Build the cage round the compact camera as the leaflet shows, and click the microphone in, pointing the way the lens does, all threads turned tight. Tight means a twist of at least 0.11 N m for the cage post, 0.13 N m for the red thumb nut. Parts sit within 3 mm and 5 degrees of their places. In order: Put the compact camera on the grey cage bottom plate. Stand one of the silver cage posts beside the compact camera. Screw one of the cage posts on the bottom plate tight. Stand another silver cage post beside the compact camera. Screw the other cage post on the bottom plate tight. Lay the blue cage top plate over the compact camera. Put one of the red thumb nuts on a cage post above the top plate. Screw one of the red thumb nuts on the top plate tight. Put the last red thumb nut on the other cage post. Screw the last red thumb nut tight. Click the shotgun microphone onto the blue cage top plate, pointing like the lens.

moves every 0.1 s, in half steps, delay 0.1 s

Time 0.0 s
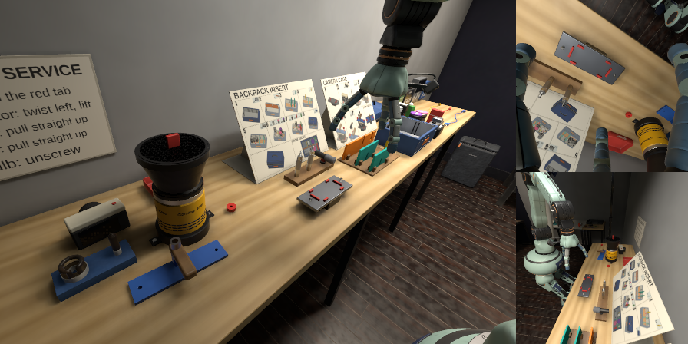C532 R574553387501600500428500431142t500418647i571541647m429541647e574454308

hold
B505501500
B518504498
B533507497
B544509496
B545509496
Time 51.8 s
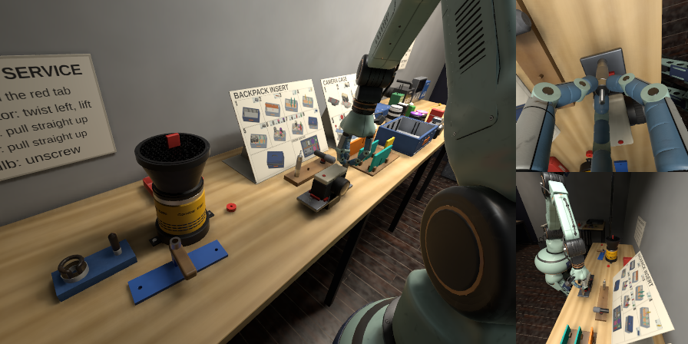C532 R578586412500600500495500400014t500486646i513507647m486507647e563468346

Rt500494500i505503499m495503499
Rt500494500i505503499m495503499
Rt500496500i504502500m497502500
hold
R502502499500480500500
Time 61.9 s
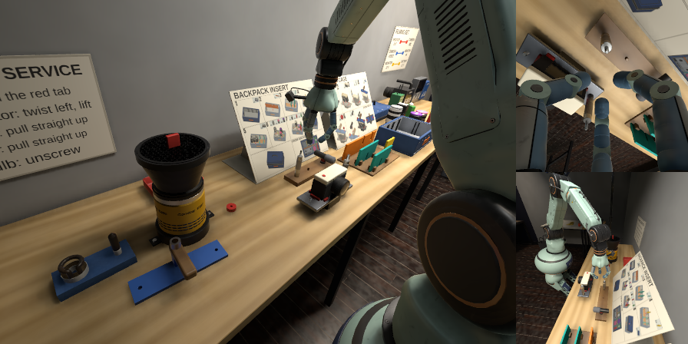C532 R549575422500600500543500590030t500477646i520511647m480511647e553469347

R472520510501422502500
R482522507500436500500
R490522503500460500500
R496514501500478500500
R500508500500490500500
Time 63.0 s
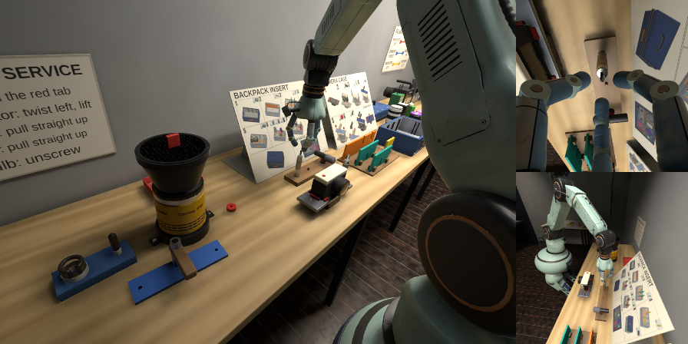C532 R545583424499600499493501600030t500477646i520511647m480511647e550473351

R498532501
R500532500
R500530497
R500526500
R500520500
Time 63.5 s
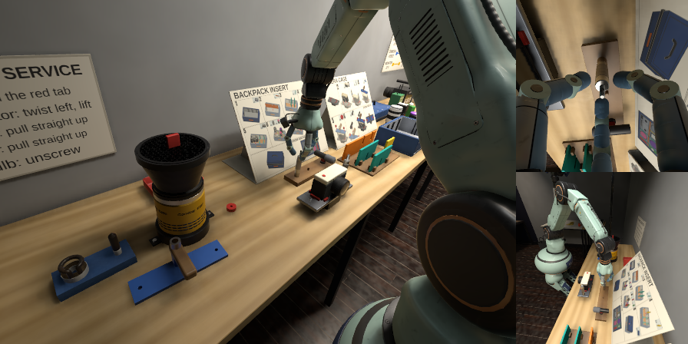C532 R545591424499600499493501600030t500477646i520511647m480511647e550476355

R500510500
hold
R500500500
hold
Rt500505500i495497500m505497500
hold
Rt500505500i495497500m505497500
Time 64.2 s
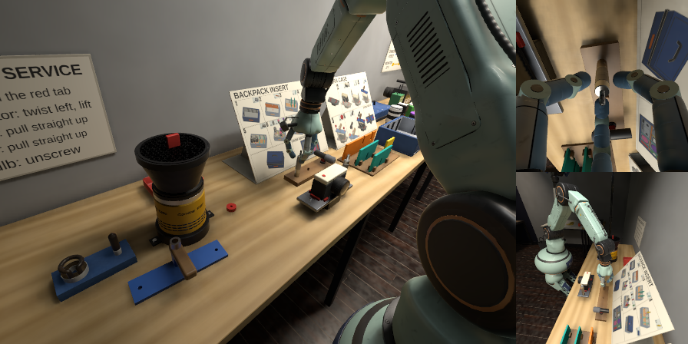C532 R545592424499600499493501600025t500480646i518510647m482510647e550477355

Rt500505500i495497499m505497499
Rt500505500i495497499m505497499
Rt500505500i495497500m505497500
Rt500504498i494497497m506497497
Rt500514492i481489488m519489488
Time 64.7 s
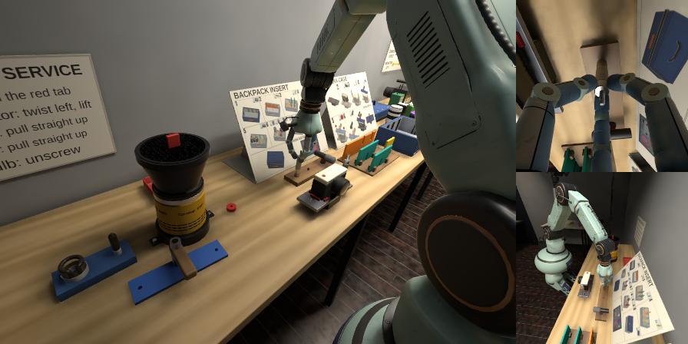C532 R545592424499600499493501600013t500485647i513507647m487507647e550477355

Rt500524485i471483476m529483476
Rt500526482i468482472m532482472
Rt500525483m531482473
Ri469482473m531483474
Rt500524484
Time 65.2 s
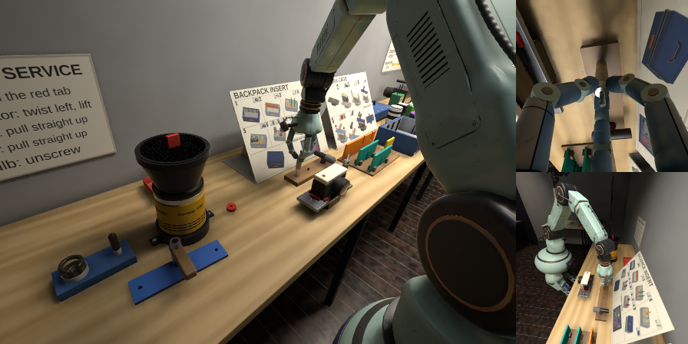C532 R545592424499600499493501600010t500487645i511507646m489507646e550477355

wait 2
R500486500500490500500
R500474500500478500500
R500462497500458500500
R501456494500438500500
R502448483501420502500
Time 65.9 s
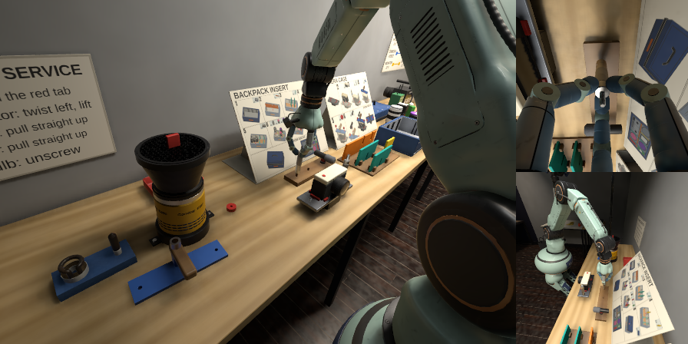C532 R545586424500600499470501595010t500487645i511507646m489507646e550474352

R503448466500410500500
R505450452502408499500
R503454441502406499500
R505458434500404500500
R507464432499406498500
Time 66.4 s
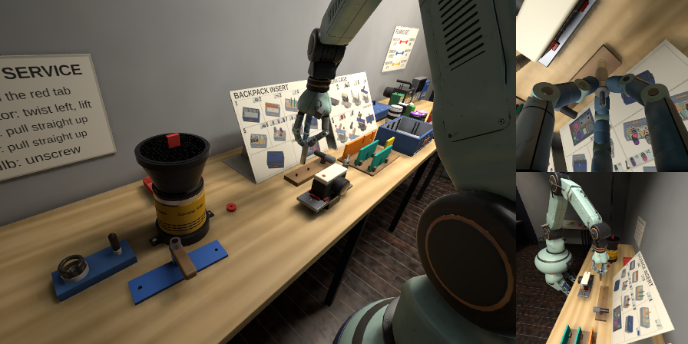C532 R546573412500600500409500541010t500487645i511507646m489507646e551462337

R507468430499406498500
R506476428499406498500
R506488425500404500500
R506502428500406500500
R506522444499406498500
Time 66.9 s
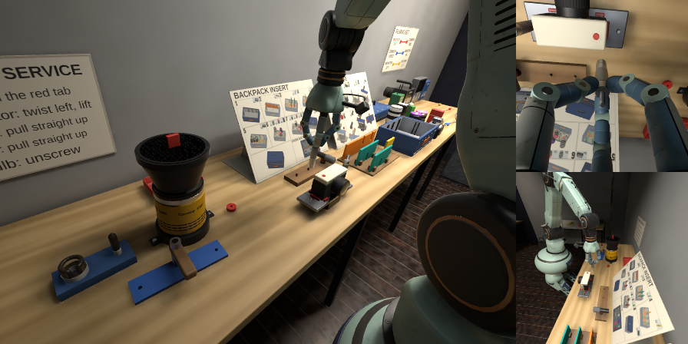C532 R547567392500600500411500455010t500487645i511507646m489507646e553454320

R504538461499406498500
R502544477499414498500
R501542486500428500500t500524485i469480473
R502534493500448500500
R500524497500468500500
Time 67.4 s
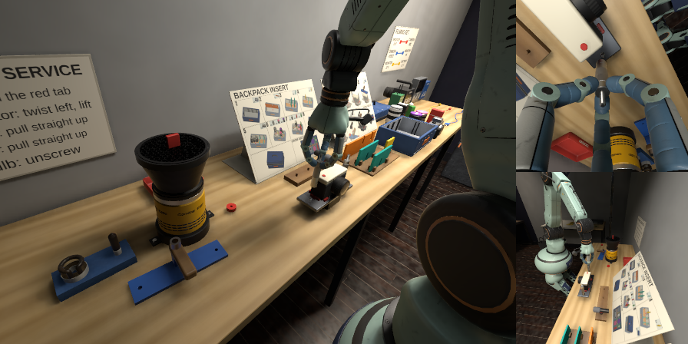C532 R548577384501600500467500405010t500487645i511507646m489507646e552455322

R500512500500484500500
hold
R500500500
hold
R500502500
R500510500
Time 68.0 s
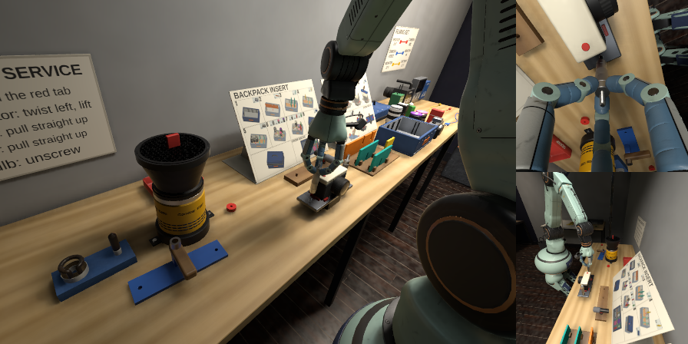C532 R548579384501600500477500403010t500487645i511507646m489507646e552455323

R500518500
R498524501
R498528501
R500524500
R500518500
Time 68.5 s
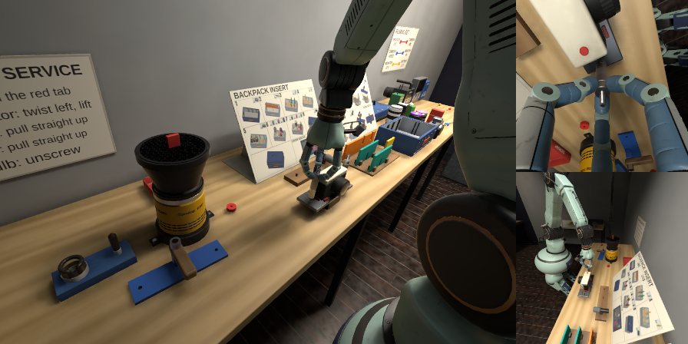C532 R548585384501600500477500403010t500487645i511507646m489507646e551457327

R500508500
R502504499
R502504499500502500500
hold
R502504499500500500500
